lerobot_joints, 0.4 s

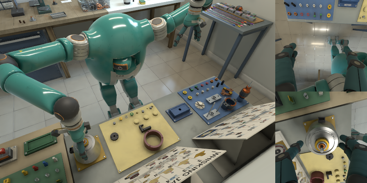R joints 113 91 -87 106 -78 82 48, 487 -348 87, 0 -1 -100, -99 16 0, 98, tips 0 -58 146, 12 57 147, -12 56 146. L joints 110 116 -38 134 -42 109 -31, 259 314 274, 0 0 -100, 0 -100 0, 126, tips 0 75 145, 12 -74 147, -12 -74 147. Torso joints 387. Base. Camera 849 -295 709, -61 32 -72, 46 89 1
{"right_j1.pos": 113.3, "right_j2.pos": 91.4, "right_j3.pos": -86.8, "right_j4.pos": 106.4, "right_j5.pos": -78.1, "right_j6.pos": 82.2, "right_j7.pos": 48.0, "right_grip.pos": 77, "right_thumb_x.pos": 0.0, "right_thumb_y.pos": -57.8, "right_thumb_z.pos": 145.7, "right_index_x.pos": 11.5, "right_index_y.pos": 57.5, "right_index_z.pos": 146.9, "right_middle_x.pos": -11.5, "right_middle_y.pos": 56.4, "right_middle_z.pos": 146.2, "left_j1.pos": 110.4, "left_j2.pos": 115.8, "left_j3.pos": -37.6, "left_j4.pos": 134.4, "left_j5.pos": -42.2, "left_j6.pos": 108.6, "left_j7.pos": -31.2, "left_grip.pos": 100, "left_thumb_x.pos": 0.0, "left_thumb_y.pos": 75.1, "left_thumb_z.pos": 145.4, "left_index_x.pos": 11.5, "left_index_y.pos": -74.0, "left_index_z.pos": 146.6, "left_middle_x.pos": -11.5, "left_middle_y.pos": -74.0, "left_middle_z.pos": 146.6, "t1.pos": 387.3, "forward.pos": 0.0, "left.pos": 0.0, "turn_left.pos": 0.0}

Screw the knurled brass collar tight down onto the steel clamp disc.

{"right_j1.pos": 112.6, "right_j2.pos": 91.2, "right_j3.pos": -86.9, "right_j4.pos": 106.6, "right_j5.pos": -78.6, "right_j6.pos": 81.5, "right_j7.pos": 48.2, "right_grip.pos": 73, "right_thumb_x.pos": 0.0, "right_thumb_y.pos": -51.8, "right_thumb_z.pos": 145.7, "right_index_x.pos": 11.5, "right_index_y.pos": 54.5, "right_index_z.pos": 146.9, "right_middle_x.pos": -11.5, "right_middle_y.pos": 51.4, "right_middle_z.pos": 147.2, "left_j1.pos": 110.4, "left_j2.pos": 115.7, "left_j3.pos": -37.6, "left_j4.pos": 134.4, "left_j5.pos": -42.2, "left_j6.pos": 108.6, "left_j7.pos": -31.2, "left_grip.pos": 100, "left_thumb_x.pos": 0.0, "left_thumb_y.pos": 75.1, "left_thumb_z.pos": 145.4, "left_index_x.pos": 11.5, "left_index_y.pos": -74.0, "left_index_z.pos": 146.6, "left_middle_x.pos": -11.5, "left_middle_y.pos": -74.0, "left_middle_z.pos": 146.6, "t1.pos": 387.3, "forward.pos": 0.0, "left.pos": 0.0, "turn_left.pos": 0.0}
